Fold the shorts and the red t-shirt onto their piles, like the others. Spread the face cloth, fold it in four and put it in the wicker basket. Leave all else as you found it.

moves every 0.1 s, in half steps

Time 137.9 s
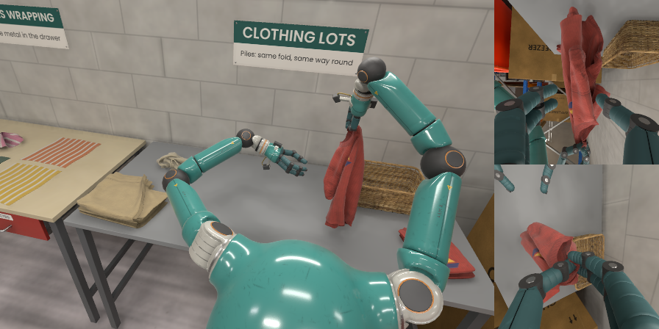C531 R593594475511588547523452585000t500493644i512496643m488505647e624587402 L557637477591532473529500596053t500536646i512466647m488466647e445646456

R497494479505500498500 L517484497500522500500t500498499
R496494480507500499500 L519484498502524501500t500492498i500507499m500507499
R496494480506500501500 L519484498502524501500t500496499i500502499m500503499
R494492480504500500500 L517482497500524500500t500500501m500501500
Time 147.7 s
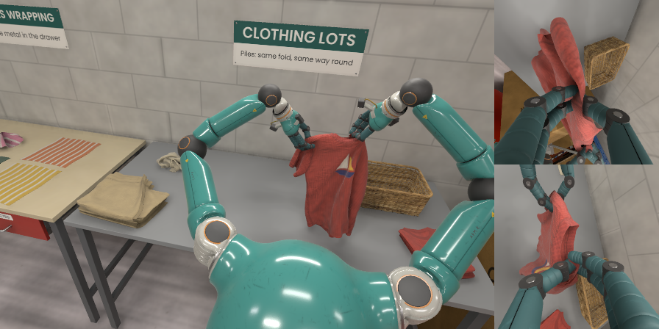C531 R592594461472575560534449579000t500493644i512496643m488505647e651598389 L558611472565575515532455584000t500506646i512494647m488495648e460611456

R498508504496492518500 L471468502518482513500e494462480
R493506506495492520500e510512498 L471466502516482514500
R486506507495492520500 L470466504516482514500
R480506506496492518500 L468464503516484514500
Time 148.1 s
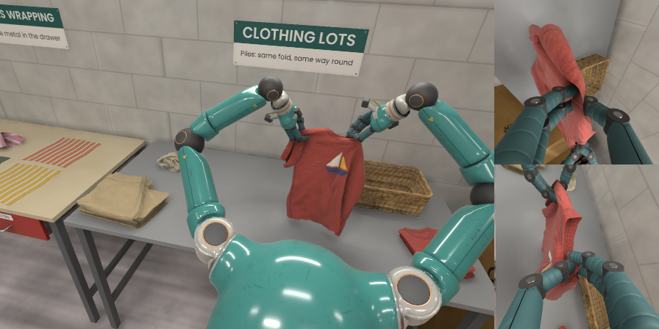C531 R590595462458571556536456583000t500493644i512496643m488505647e654601388 L551604473554577533525447581000t500506646i512494647m488495648e460604452

R477508507496492518500 L468462503516484514500
R472506509495490520500 L468460503516482514500
R467508509495490520500 L468458503516482514500
R463508509495492520500 L468456503516482514500
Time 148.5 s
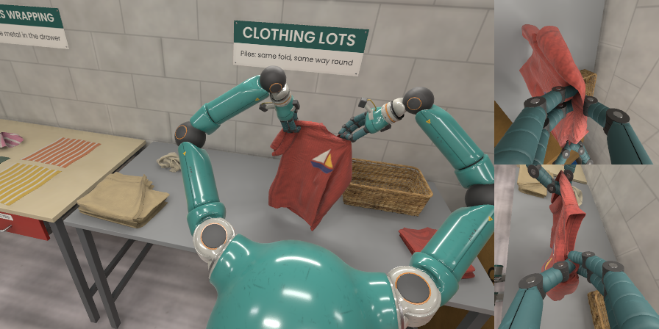C531 R583597464444566550536465586000t500493644i512496643m488505647e654605392 L544595474541577549520440577000t500506646i512494647m488495648e461597448

R461508509495492520500 L466456502516482514500
R458510510495492520500 L466456502516482514500
R456508509496492518500 L466454502516484514500
R461508509497492516500 L471458502514486513500
